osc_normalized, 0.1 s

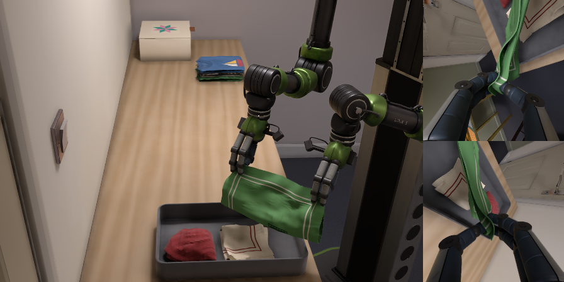R 507 -1 201, 62 33 -71, 63 33 70, 0, tips 0 -15 143, 12 -2 144, -12 -3 145. L 400 200 202, 63 33 -71, -63 -33 -71, 0, tips 0 12 144, 12 0 146, -12 -1 145. Base. Camera 1086 896 914, -42 -75 -51, -88 48 1

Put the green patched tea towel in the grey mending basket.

[0.119, 0.045, -0.005, 0.000, 0.002, 0.108, 1.00, 0.000, 0.000, 0.000, 0.000, 0.000, 0.000, 0.000, 0.000, 0.000, 0.040, -0.016, -0.007, 0.005, -0.002, 0.108, 0.99, 0.000, 0.000, 0.000, 0.000, 0.000, 0.000, 0.000, 0.000, 0.000, 0.000, 0.000, 0.000]
